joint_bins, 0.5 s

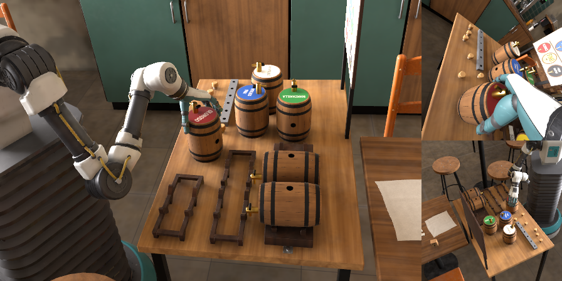R joints 2 27 131 13 -94 11, 408 -337 125, -4 -19 -98, 100 -2 -4, 96, tips 16 -10 123, 21 108 122, 4 110 123, -13 106 122, -28 104 102. Torso joints 318. Base. Camera -407 -1150 918, 58 55 -60, 63 -77 -10

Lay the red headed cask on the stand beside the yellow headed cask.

128 127 128 127 128 128 255 127 117 123 128 137 124 128 133 125 128 136 123 128 135 122 128 128 128 128
